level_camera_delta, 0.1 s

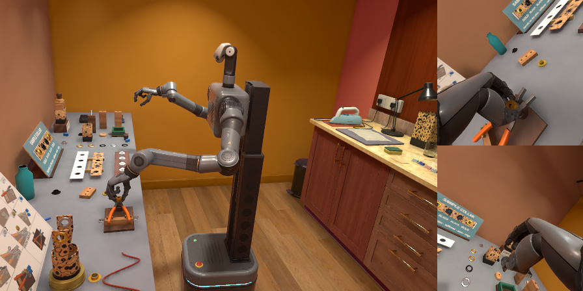R -462 499 2037, -58 82 -1, -82 -58 0, 26, tips 16 25 124, 25 68 124, 6 68 124, -13 40 66. L -369 735 1252, 1 100 -2, 100 -1 -2, 18, tips 17 -29 123, 25 -64 124, 6 -64 125, -13 -42 57. Base. Camera 809, 3 34 94, 100 -9 0

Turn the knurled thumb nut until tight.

R499501500500500500499t500500500i500499500m500500500r500500499 L500501499501548500485t501485496i499507498m500508497r500500500 B500500500
